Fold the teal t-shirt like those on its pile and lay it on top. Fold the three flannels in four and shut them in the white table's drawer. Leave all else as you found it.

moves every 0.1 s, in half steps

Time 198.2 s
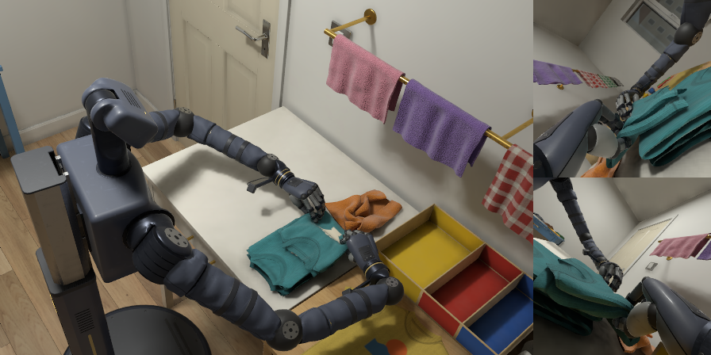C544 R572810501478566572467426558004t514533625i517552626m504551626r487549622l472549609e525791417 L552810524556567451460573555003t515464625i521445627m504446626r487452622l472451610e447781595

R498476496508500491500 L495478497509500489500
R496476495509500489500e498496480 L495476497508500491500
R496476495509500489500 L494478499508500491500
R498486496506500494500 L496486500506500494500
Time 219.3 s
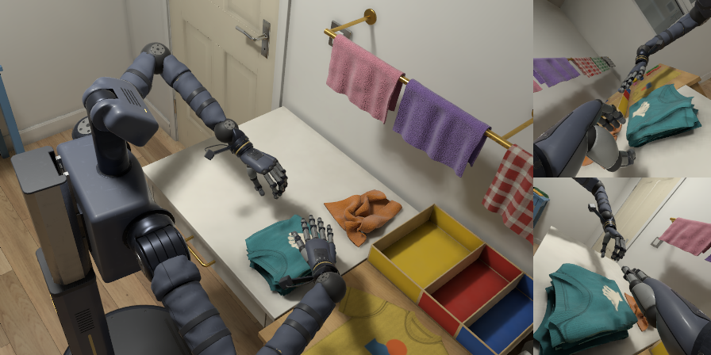C544 R545801479497588547494453588030t556604574i527644596m504654602r482645597l461623585e502778375 L518794532537587467434550556047t515485624i521422626m504422625r488422622l472420609e429734610

E477404
E480420
E488450
hold
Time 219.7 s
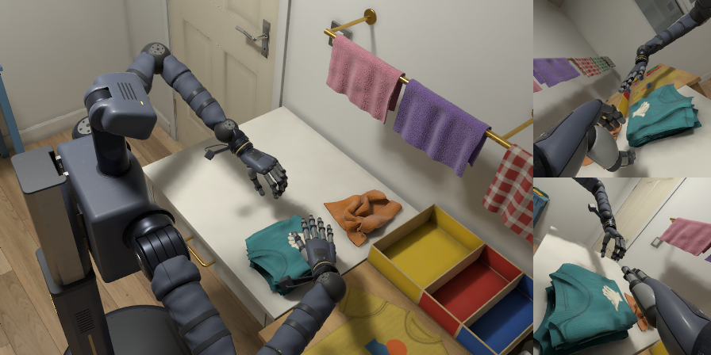C544 R545801479497588547494453588030t556604574i527644596m504654602r482645597l461623585e502778375 L518794532537587467434550556047t515485624i521422626m504422625r488422622l472420609e429734610

hold
hold
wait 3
Rt501499500i499499501
Rt514488507i498493508m500496504r500499501
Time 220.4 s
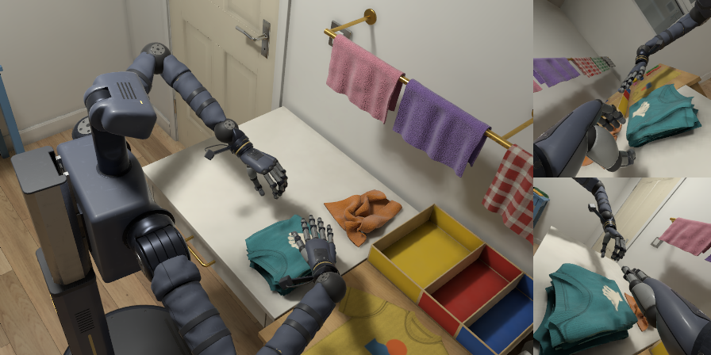C544 R545801479497588547493453588030t556604574i527644596m504654602r482645597l461623585e502778375 L518794532537587467434550556047t515485624i521422626m504422625r488422622l472420609e429734610

Rt523461524i496481518m500485512r502492508l501498502
Rt508433541i496473522m499470520r503483514l503496505
Rt469414542i496474517m499468516r504475517l507490511
Rt441421525i498481510m500470510r503479513l510484514
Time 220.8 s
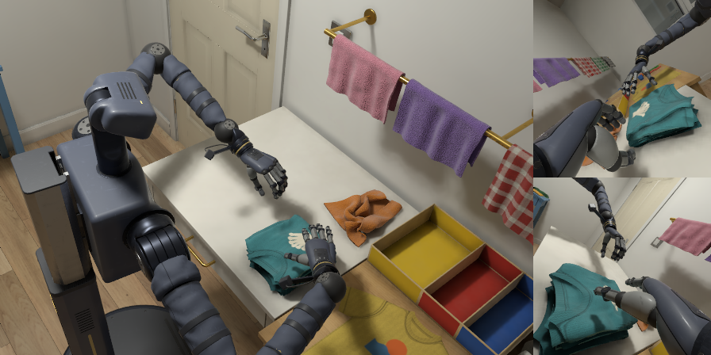C544 R545801479497588547493453588068t567538617i522616620m504624622r485627612l464618591e502778375 L518794532537587467434550556047t515485624i521422626m504422625r488422622l472420609e429734610

Rt450452507i499490504r502484508
Rt474477497r501487505l504492506
Rt490492498
Ri500503499m500499500
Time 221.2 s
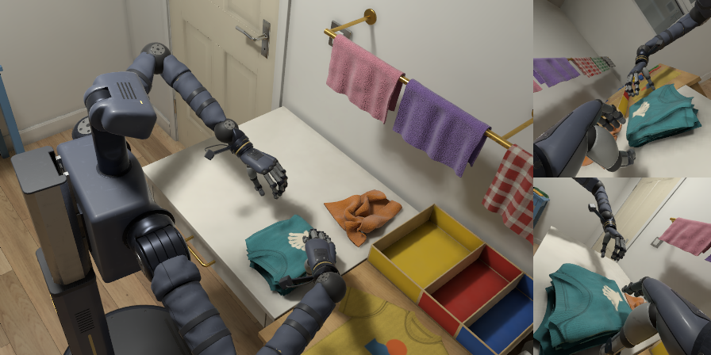C544 R545801479497588547493453588096t517489623i521602625m504607625r487608621l471604602e502778375 L518794532537587467434550556047t515485624i521422626m504422625r488422622l472420609e429734610

Rt498499500
hold
Re498520506
Re494544515
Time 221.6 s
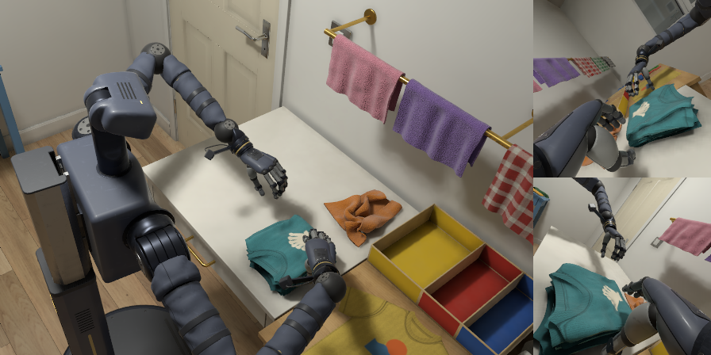C544 R545801479497588547493453588096t515488623i521604625m504607625r487607621l472604602e501780375 L518794532537587467434550556047t515485624i521422626m504422625r488422622l472420609e429734610

Re489554519
Re490554524
R500492500503504497500t500509502i500493501m500492500r500491500l500495503e486546518 L497496501500496496500t500502500i500498500m500498500r500497500l501497500
R503476503513514495500t500514502i500488501m500488500r500487500l500491505e477530503 L494490508497488488500
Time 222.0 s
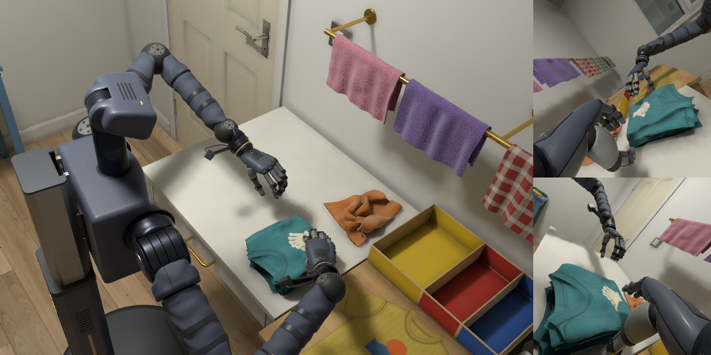C544 R545800479498588548494452587096t515489623i521601626m504604625r487604621l472603603e499791379 L518793532539586468434550556048t515485624i521422626m504422625r488421622l472419609e428734610

R503464508518522493500t500514501i500491500m500488500r500487500l500491504e470520494 L492486514495482482500m500498500l500498500
R502460512521524492500i500495498m500488500r500487500l501490504e468518493 L493482517493480480500
R504462515521524492500i500493499m500488500r500487500l500492503 L497482516494480478500
R509464515522526494500i500490500m500489500r500494500l500490502 L501482518494480478500
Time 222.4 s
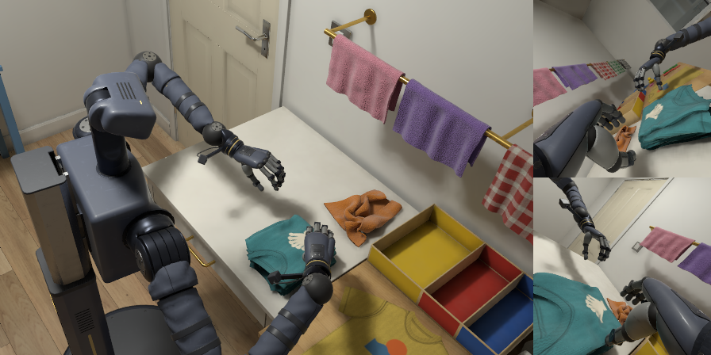C544 R546792482512579560506440579068t515505626i521589625m504587625r487586621l472590609e493795378 L517789535555578471435562544051t515486624i521420626m504420625r488419622l472417609e420746615

R510464517523526492500t500502498i500495500m500495500r500495500l500494500 L503480519493478480500
R509464519521524492500t500508499i500496500m500497500l500496500 L505480519493478480500
R510464522521524492500t500503500m500498500 L505478519493480480500
R512464523523526492500t501514499i500490499m500494499l500499500 L507478520493480480500
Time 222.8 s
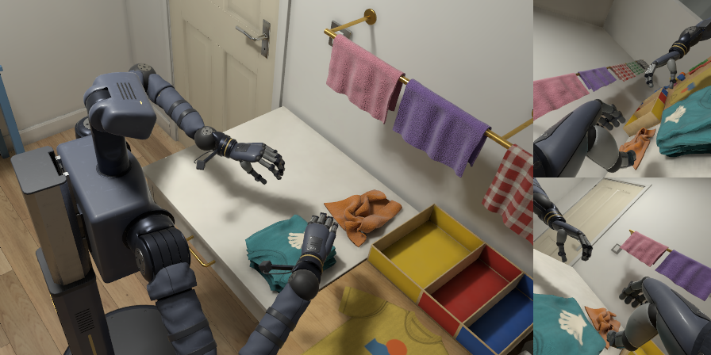C544 R549785485526570567515429568058t515509624i521582626m504581625r487581621l472583609e489798379 L518785539569569477439572532051t515486624i521420626m504420625r488419622l472417609e415757616

R511464524523526492500t500501500i500499500m500499500 L508478521494480478500
R512464527521524492500t500513499i500494500m500498500 L510476522494480478500
R514464528522524490500t499498500i500503500m500502500 L512476523493480480500
R516464529522524490500m500502500 L513476521493480480500e507526494
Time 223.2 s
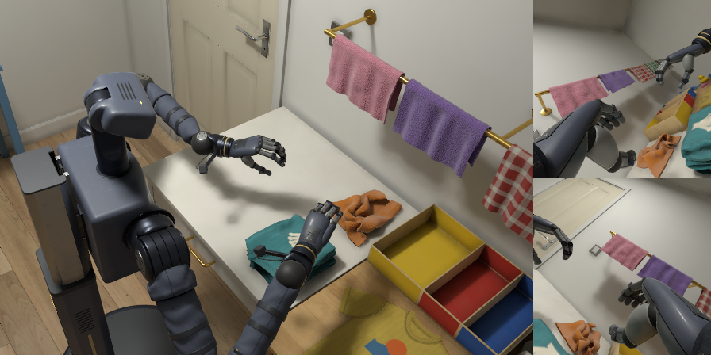C544 R553775492545554571522416550044t515519624i521576625m504578625r487581621l472583609e488808388 L521779545583555487448583519051t515486624i521420626m504420625r488419622l472417609e413766615

R515466531521526492500 L515474522493478480500e511524494
R517466531521526492500 L515474522493478480500e515526491
R517466531522520490500 L516474522497480477500e517526490
R519468532521510483500 L518474523505484474500
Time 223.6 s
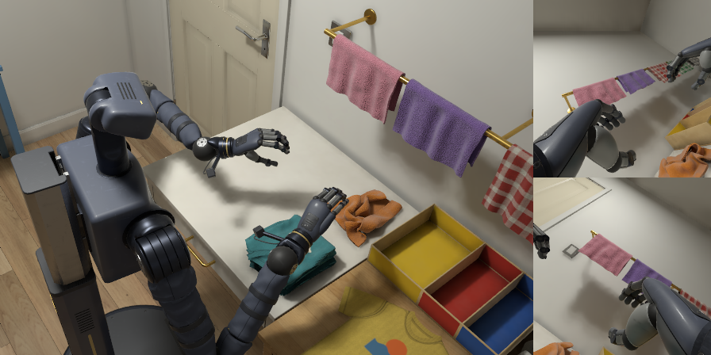C544 R557767499560539570524408531051t515514624i521580625m504580625r487581621l472583609e485825413 L524772551591540498460591508051t515486624i521420626m504420625r488419622l472417609e416771613

R522470534518500477500 L521472522512486472500
R524470536517498475500 L525472524513486471500
R526468540517498475500 L527470527513486471500
R529468543517498475500 L529470530513486471500
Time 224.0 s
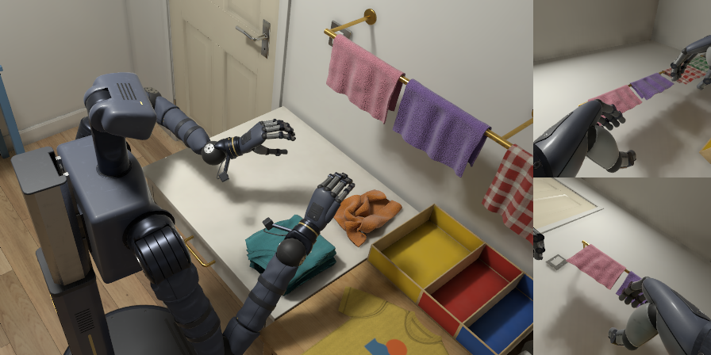C544 R562759507565518574507402518052t515514624i521580625m504580625r487581621l472583609e490824419 L530765557597520511479597513051t515486624i521420626m504420625r488419622l472417609e420776611

R530470546517498475500 L531466533513486471500e526506490
R531470548519496476500 L535466535512486472500e531500489
R533470549519496476500 L538466534512486472500
R536470553517498475500 L539464536513486471500
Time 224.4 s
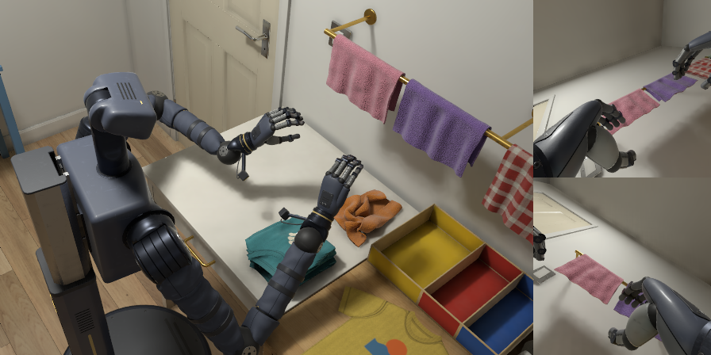C544 R569752518564495576488401504052t514514624i521580625m504580625r487581621l472583609e503817423 L537757564597497522498598521051t515486624i521420626m504420625r488419622l472417609e426777609

R538470558517498475500 L542464540513486471500
R540470559519498476500 L543462541513486471500
R503506503500500500500 L491512492497504507500e489500504
L471530472
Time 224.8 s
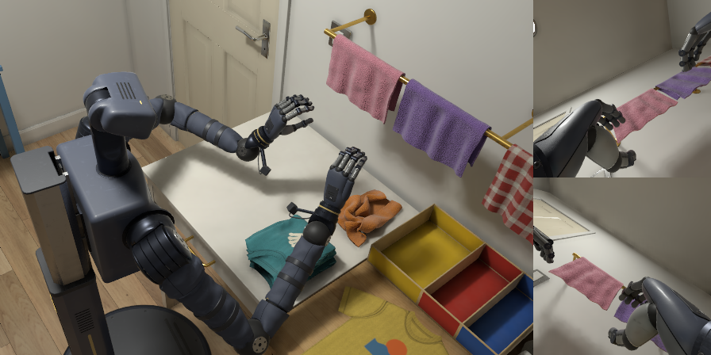C544 R572750522564488576481402500052t515514624i521580625m504581625r487581621l472583609e508814425 L542752569595484527509596527051t515486624i521420626m504420625r488419622l472417609e431778606

hold
R505502498499500502500
hold
R503502497
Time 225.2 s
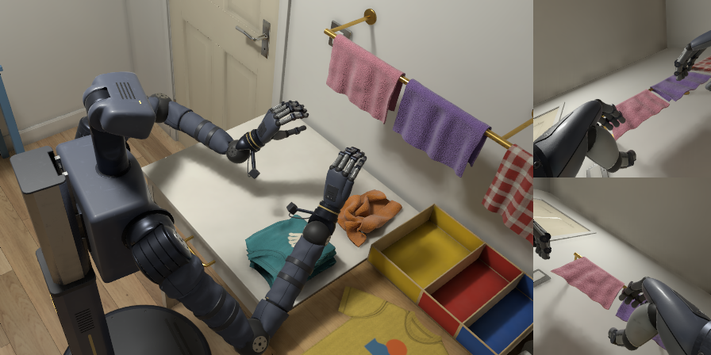C544 R571750522564489576482402501052t515514624i521580625m504581625r487581621l472583609e508815425 L540754568596488525505597525051t515486624i521420626m504420625r488419622l472417609e429778607

Re508490486
Re517480477
Re520476474 L503500497
R498498499e523472473
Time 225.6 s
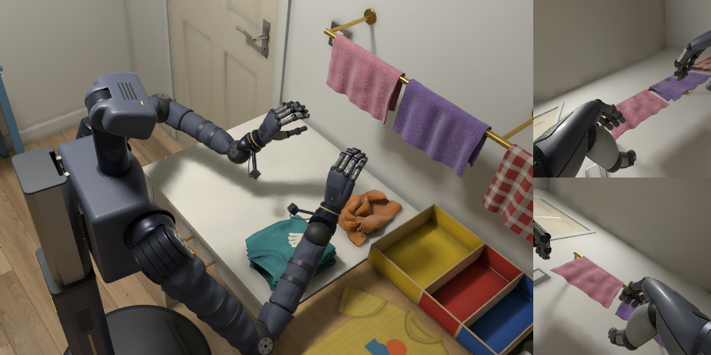C544 R572751522564489576482402500052t515514624i521580625m504581625r487581621l472583609e511811421 L540754567596489525505597525051t515486624i521420626m504420625r488419622l472417609e429778607

Re526466470
Re527460468
Re529454469
Re531448470
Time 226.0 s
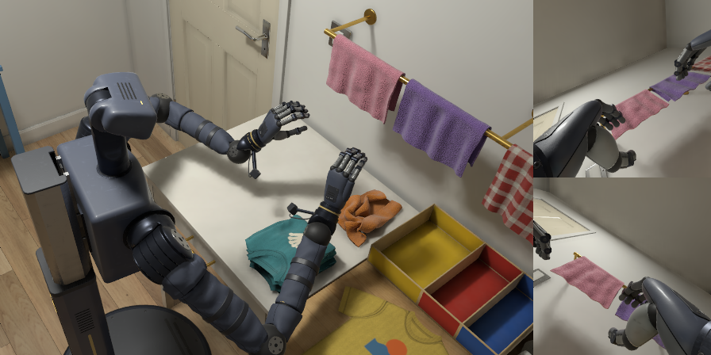C544 R572751522564489576482402500052t515514624i521580625m504581625r487581621l472583609e516803415 L540754567596489525505597525051t515486624i521420626m504420625r488419622l472417609e429778607

Re528452475
hold
hold
R499500502 L499498502
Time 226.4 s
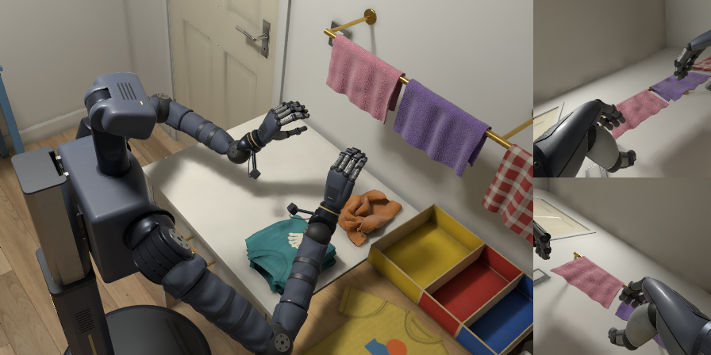C544 R572751522564489576482402501052t515514624i521580625m504581625r487581621l472583609e520797412 L540754567596489525505597525051t515486624i521420626m504420625r488419622l472417609e429778607

hold
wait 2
R500500500 L500502500
Re499488497 Le499492497
Re497480497 Le499488497
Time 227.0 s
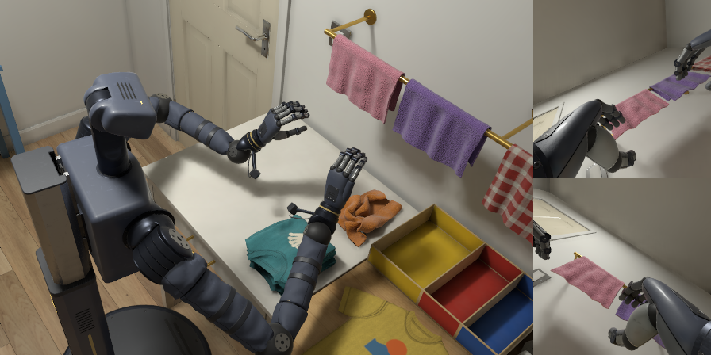C544 R572751522564489576482402501052t515514624i521580625m504581625r487581621l472583609e520796412 L540754568596489525505597525051t515486624i521420626m504420625r488419622l472417609e429778607

R500502500e497478497 L498500499e499486497
Re496480498 Le500486496
Re494476498 Le500482496
Re494472498 Le501480494
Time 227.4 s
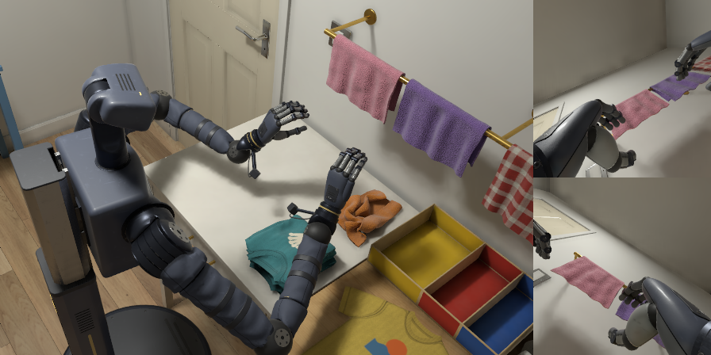C544 R572751522564489576482402501052t515514624i521580625m504581625r487581621l472583609e519791411 L540754567596489525505597525051t515486624i521420626m504420625r488419622l472417609e429774606

Re494468498 Le501478494
Re494468499 Le499476493
Re494466499 Le500476491
Re495466502 Le501476492
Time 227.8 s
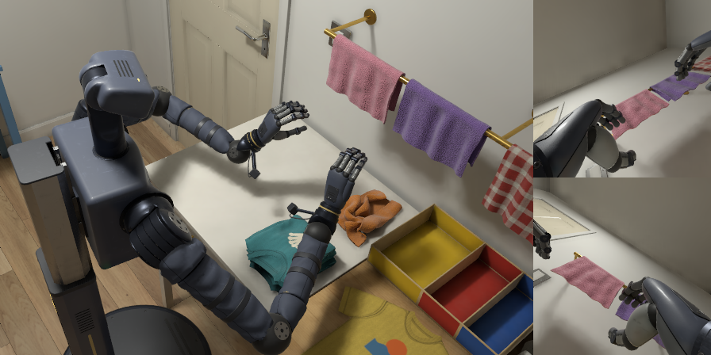C544 R572751522564489576482402501052t515514624i521580625m504581625r487581621l472583609e518784411 L540754567596488525505597525051t515486624i521420626m504420625r488419622l472417609e429769605

Re495468502 Le501476492
Re495470502 Le501476492
Re494470504 Le501476492
Re494468504 Le502476490
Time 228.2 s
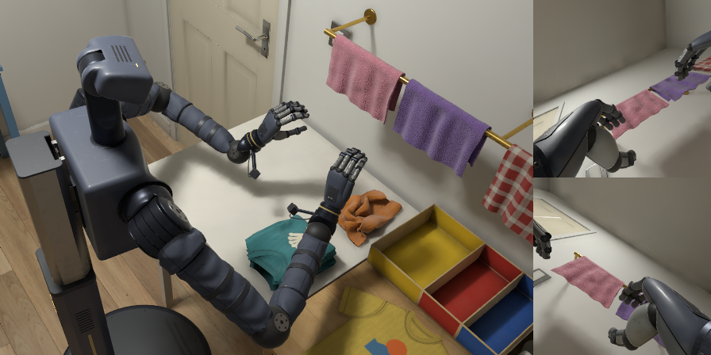C544 R572751522564489576482402501052t515514624i521580625m504581625r487581621l472583609e517777412 L540754567596488525505597525051t515486624i521420626m504420625r488419622l472417609e429764603

Re496466505 Le502474490
Re495468507 Le502474490
R500500500e495472507 Le504476491
Re496476505 Le503480493
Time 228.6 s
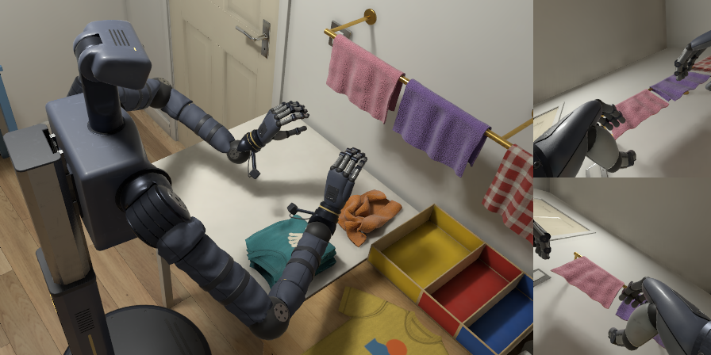C544 R572751522564489576482402501052t515514624i521580625m504581625r487581621l472583609e516770413 L540754567596488525505597525051t515486624i521420626m504420625r488419622l472417609e430758601

R500498500e496480505 Le501484492
Re498484504 L500498500
hold
Re499494502 Le501494498
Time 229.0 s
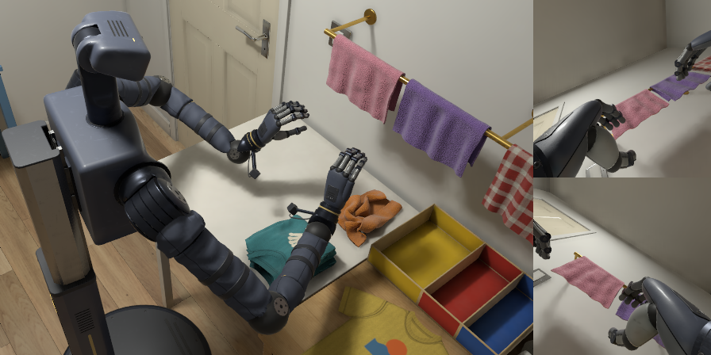C544 R572751522564489576482402501052t515514624i521580625m504581625r487581621l472583609e515767414 L540754567596488525505597525051t515486624i521420626m504420625r488419622l472417609e430756600

hold
hold
hold
hold
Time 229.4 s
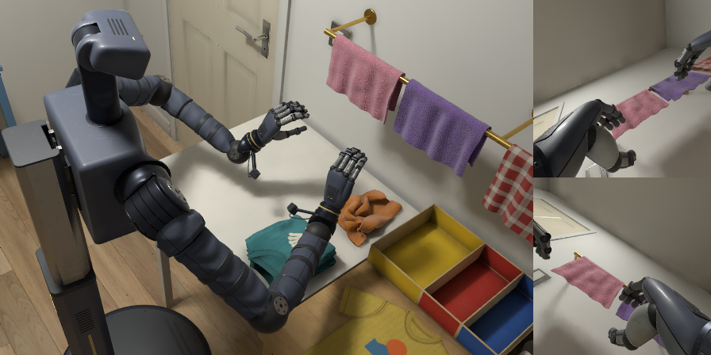C544 R572751522564489576482402501052t515514624i521580625m504581625r487581621l472583609e515766414 L540754567596489525505597525051t515486624i521420626m504420625r488419622l472417609e430755599

R517490527505500493500 L520486519503496493500
R534480552511498485500 L539474536506492485500
R540478563512498483500 L547470542508490482500
R538480558512498483500 L543474541508490482500
